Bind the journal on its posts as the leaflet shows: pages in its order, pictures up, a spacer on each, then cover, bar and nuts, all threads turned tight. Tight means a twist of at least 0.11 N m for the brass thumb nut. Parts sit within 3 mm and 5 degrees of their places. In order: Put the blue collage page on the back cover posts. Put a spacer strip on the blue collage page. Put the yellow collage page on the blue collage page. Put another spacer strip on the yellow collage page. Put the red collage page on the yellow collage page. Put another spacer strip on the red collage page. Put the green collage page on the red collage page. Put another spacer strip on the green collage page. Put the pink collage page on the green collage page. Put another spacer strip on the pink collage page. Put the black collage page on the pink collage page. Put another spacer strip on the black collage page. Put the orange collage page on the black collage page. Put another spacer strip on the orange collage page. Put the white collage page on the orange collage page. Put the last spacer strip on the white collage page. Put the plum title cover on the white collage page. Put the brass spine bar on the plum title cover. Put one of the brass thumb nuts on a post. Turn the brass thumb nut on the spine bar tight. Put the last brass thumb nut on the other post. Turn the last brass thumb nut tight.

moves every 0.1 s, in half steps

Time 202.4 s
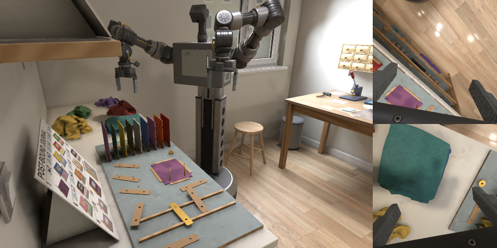C522 R413581582500600500588500452110e392500638 L538565522500600500588500453110e595485546

hold
B500500503
B500500511
B500500523
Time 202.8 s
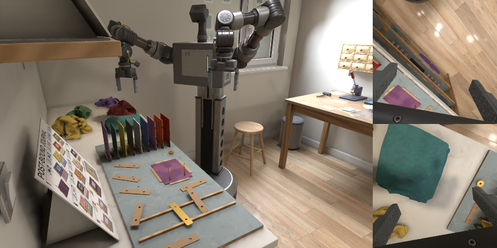C522 R414581581500600500588500453110e392500636 L539565523500600500589500453110e596485547

L504500500 B500500535
R505498498 B500500545
R505498498 B500500555
B500500563
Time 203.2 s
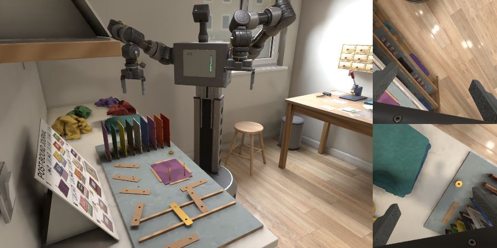C522 R429581565500600500594500466110e397500620 L561565526500600500594500467110e610485556

R501500498 L502500501 B500500570
B500500575
B500500580
B500500582
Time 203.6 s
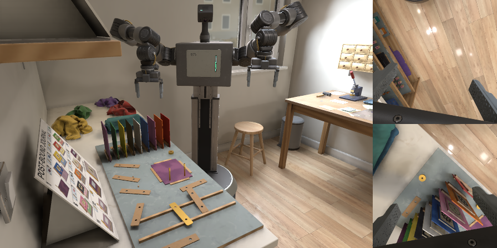C522 R454581545500600500599500488110e411500592 L592565536500600500599500488110e633485576

B500500582
B500500581
L499498502 B500500578
B500500573
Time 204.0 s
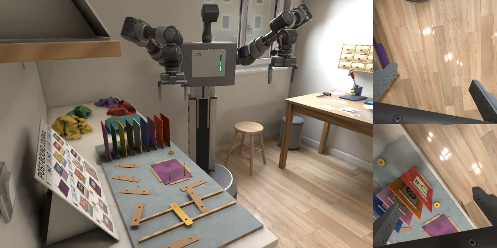C522 R484581531500600500599500511110e432500566 L620565554500600500599500512110e651485603

B500500566
B500500559
B500500550
R497500501 B500500541
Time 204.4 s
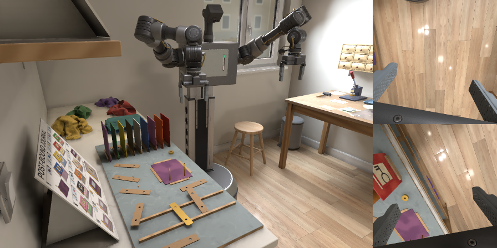C522 R506581525500600500597500526110e451500551 L637565569500600500596500526110e661485625

R497500501 L496500498 B500500528
B500500517
R494500499
L496498498 B504500501
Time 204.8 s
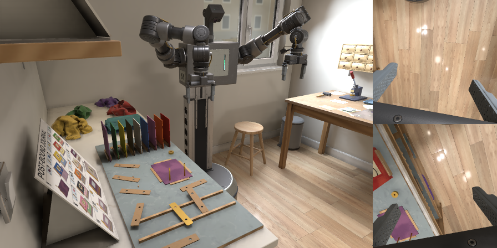C522 R513581524500600500595500531110e458500547 L642565575500600500595500532110e663485633

B511500499
B519500500
B526500500
B533500500
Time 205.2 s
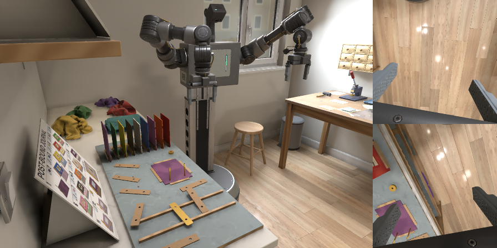C522 R515580518500600500595500531110e460500540 L644565569500600500595500532110e665485626

B540500500
B546500500
R501502498 B551500500
B557500500
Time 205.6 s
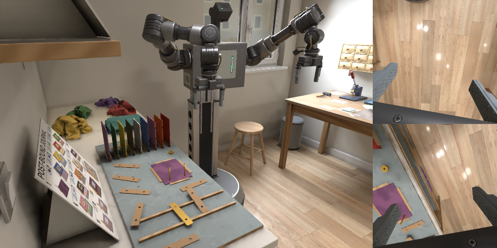C522 R522580498500600500595500531110e466500523 L650565548500600500595500532110e671485608

L502502496 B562500500
B566500500
B569500500
B571500500
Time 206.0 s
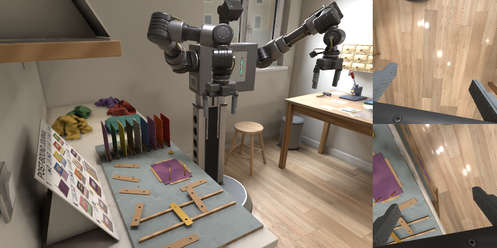C522 R531581471500600500595500531110e474500497 L660565521500600500595500532110e680485583

B573500500
B576500500
B576500500
B576500501
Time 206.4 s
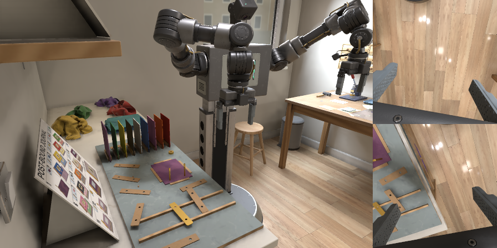C522 R541581441500600500595500531110e484500467 L670565492500600500595500532110e689485553

B575500501
B575500500
B572500500
B569500500
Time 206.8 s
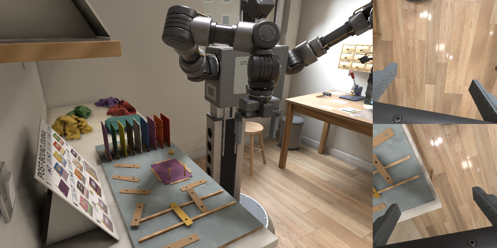C522 R550581416500600500595500531110e494500438 L678565466500600500595500532110e699485524

B565500500
B561500500
B555500501
B550500500
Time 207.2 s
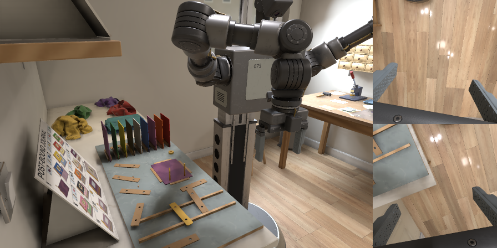C522 R558581391500600500595500532110e502500414 L687565442500600500595500532110e708485500

B544500500
B538500500
B532500500
B525500500
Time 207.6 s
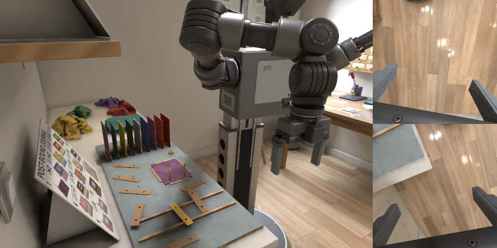C522 R564581375500600500595500532110e508500398 L692565425500600500595500532110e713485485

B518500500
B510500500
B504500499
B500500495
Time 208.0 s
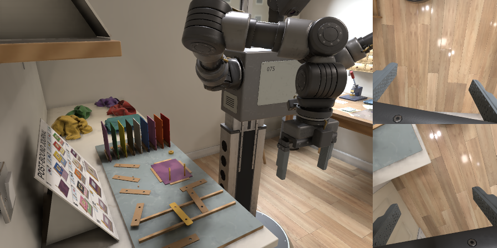C522 R565581371500600500595500531110e509500393 L693565421500600500595500532110e714485479

B499500488
B500500479
B500500471
R496502498 L497500496 B500500463
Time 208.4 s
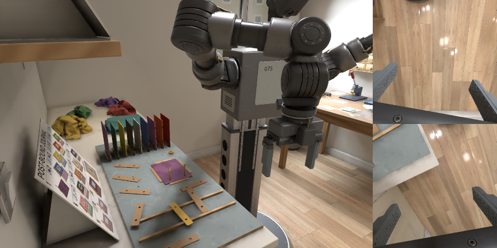C522 R556581373500600500597500525110e503500398 L687565415500600500597500526110e712485473

R496500500 B500500457
L497498501 B500500450
B500500444
L498500499 B500500438
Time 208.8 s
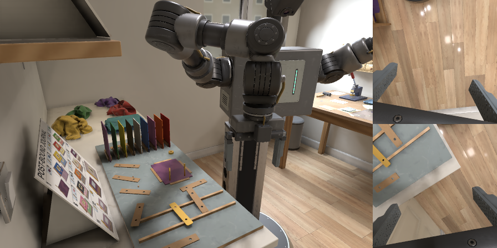C522 R534580378500600500599500510110e487500410 L671565400500600500599500511110e705485454

B500500433
R497500501 B500500428
B500500423
B500500419
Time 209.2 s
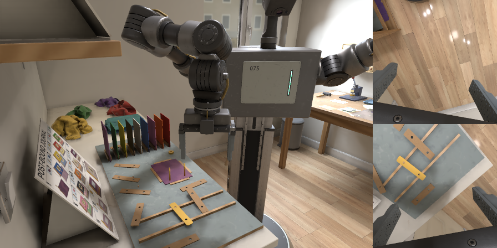C522 R510581389500600500600500492110e467500431 L648565385500600500600500493110e690485430

L497498501 B500500418
B500500414
B500500413
R499500502 B500500413
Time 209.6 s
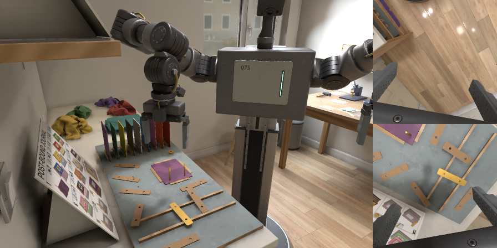C522 R482581410500600500595500468110e450500461 L614565373500600500595500469110e666485406

B500500411
B500500412
B500500413
B500500416
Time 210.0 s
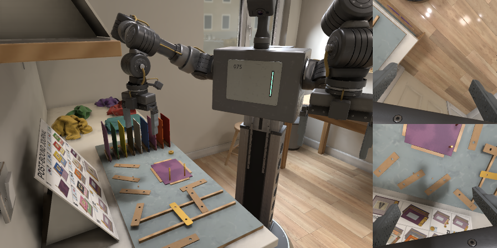C522 R456581442500600500582500443110e441500496 L573565369500600500582500443110e636485389

B500500419
B500500422
B500500427
B500500431
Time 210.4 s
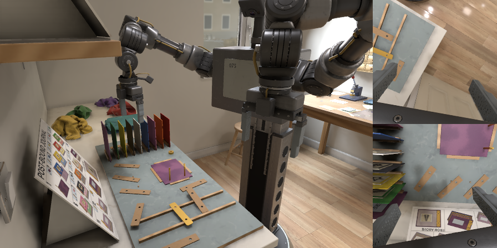C522 R444581468500600500569500428110e440500528 L544565374500600500570500428110e606485380

B500500436
L502500501 B500500442
R501500498 B500500449
L503500499 B500500454
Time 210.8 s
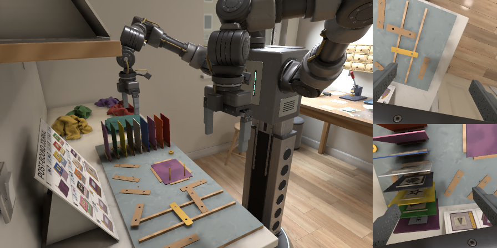C522 R438581495500600500554500416110e445500553 L518565383500600500555500416110e582485377

B500500462
B500500468
R501498498 L504500497 B500500476
B500500484
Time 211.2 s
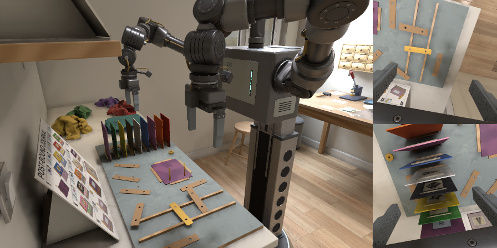C522 R436581507500600500547500412110e449500565 L508565389500600500547500412110e569485378

R502498496 L504500497 B500500492
R502500496
hold
hold
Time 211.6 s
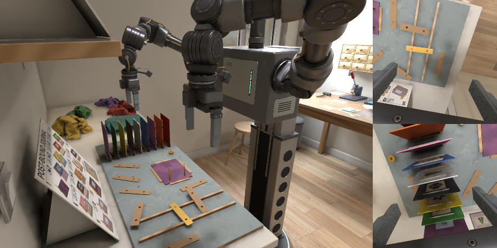C522 R437581508500600500546500411110e450500567 L507565389500600500547500412110e567485378

hold
hold
R500494500 L500494500
R500480500e500482500 L500480500e500482500
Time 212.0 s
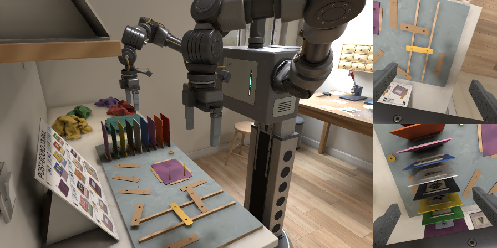C522 R436580508500600500546500411110e450500567 L507565389500600500547500412110e567485378

R500464500e500464500 L500464500e500464500
R502456501e500454500 L502456501e498454499
R502464501e498462499 L502464501e499462497
R500478500 L500480500e499478497
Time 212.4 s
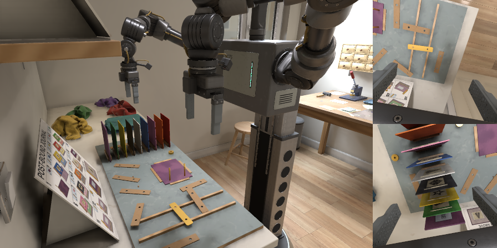C522 R437572508500600500546500411110e450492567 L507557389500600500547500412110e567478378

hold
hold
R500500500 L500498500
hold
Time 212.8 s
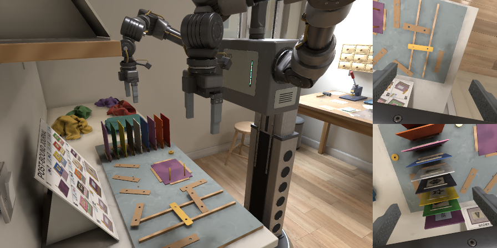C522 R436572508500600500546500411110e449491567 L507557389500600500547500412110e567477378

hold
R501500503497496501460 L503502504500506500460
R502502505492488503460e505492525 L504508509500516500460
R503506511484476505460e508494554 L509518518499532502460
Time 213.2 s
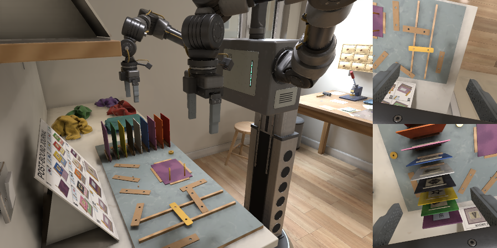C522 R437572508499600498549498413104e450491569 L507557390500600500542500409102e567477377

R507512517476466508460e505508577 L511528526496546503460
R508518520470460509460e498536596 L512536533496554503460
R506522523469456508460e498554605 L511540535496558503463
R501528523467454508461e504560606 L508544536499560502500
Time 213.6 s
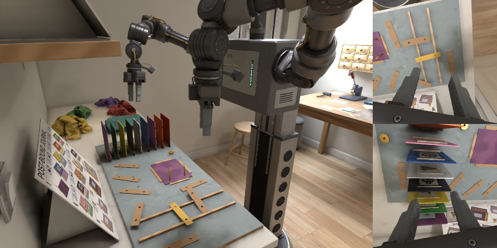C522 R438575512496598478571487431047e450496586 L510564396498600498508498400044e567479376

R502528522469454508500 L506544532499560502500
R502526522468456510500 L507542531497560501500
R503526524468454510500 L507542531497562501500
R501526528466454509500 L504540531499562502500e481512502
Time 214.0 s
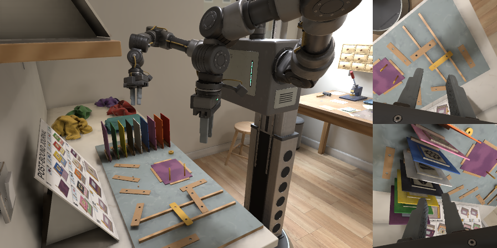C522 R438581517500590457590481461022e453508606 L511573402496600498465497406036e564482375

R500528530466454509500 L501538532499560502500
R498528530468454510500 L502538530497560501500
R498526530468454510500 L500538530497560501500
R497526528468454510500 L499540529499562502500
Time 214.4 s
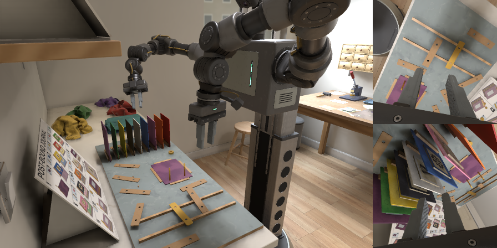C522 R438587524514577437599483501022e459520620 L511582410495600498425495434036e559485376

R497526528468456510500 L499538529500560500500
R495526527468456510500 L498536530498560499500e466514509
R495526527469456508500 L498536530498560499500e464514513
R499526520471460508500 L495538531498560499500e462518512
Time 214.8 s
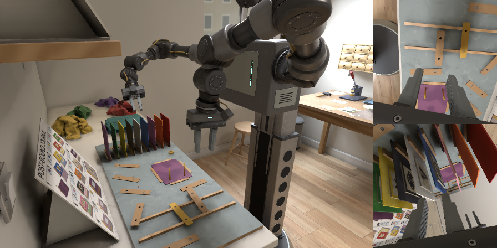C522 R437593529530563429594493534022e461526623 L511590416495600500404495471036e552488377

R502526510476466508500 L493540530498560499500e460524511
R505522498486478506500 L493540530498560499500e459524515
R505514494494488503500 L492540529499560497500e458524516
R505506494497496501500 L492544532499560497500e453528521
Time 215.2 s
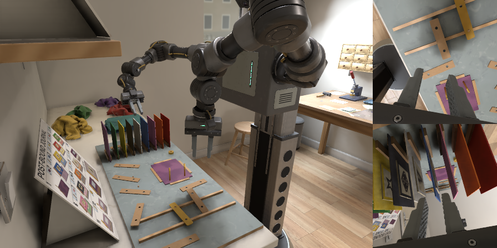C522 R438597529539557428588500547022e459529620 L509598422497600501401496513036e543493380

L489546535498560499500
L485550537498562499500
L481552537499560497500
L479558536499560497500
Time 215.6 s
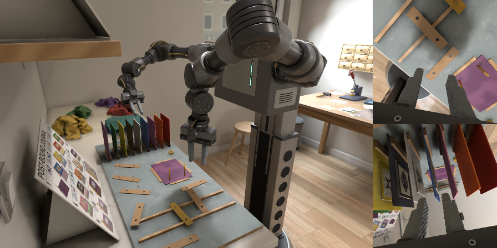C522 R438597529538557427588500547022e458529620 L506608429499600501415498553036e533501386

L478566534498560499500e445548537
L480572530498556499500e450560531
L484570523498548499500e464572517
L488556514500534500500e478564507
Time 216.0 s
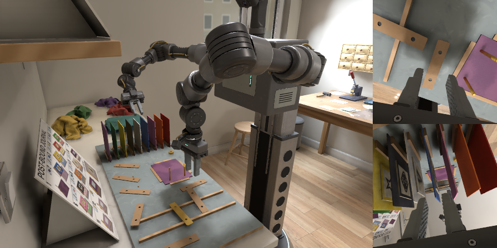C522 R438597529538557428588500547022e458529620 L502621435500600500438500579036e523513391

L495538504500520500500
L500518500
L502506501500502500500
R500500500
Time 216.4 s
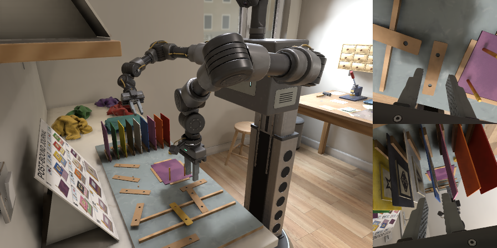C522 R438597529538557428588500547022e458529620 L501626435500600500446500584036e521518392

hold
hold
R505504494 L503508499
R510508489 L506518501
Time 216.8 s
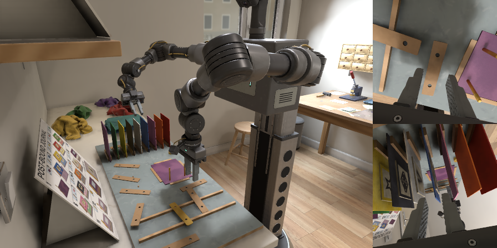C522 R439598528538557428588500547022e458529620 L502627436500600500446500584036e521518392

R514514482 L509528505
R513516475 L509534505499502502500
R514518473 L507536504e496540498
R512516477 L504534502e501546494
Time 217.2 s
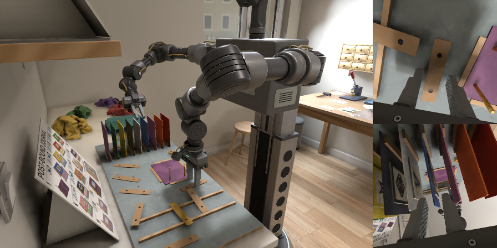C522 R441600524539557428588500547022e457531618 L503633436500600500446500584036e520525392

R508512484 L500524500e505538491
R506508492 L501514498
hold
hold
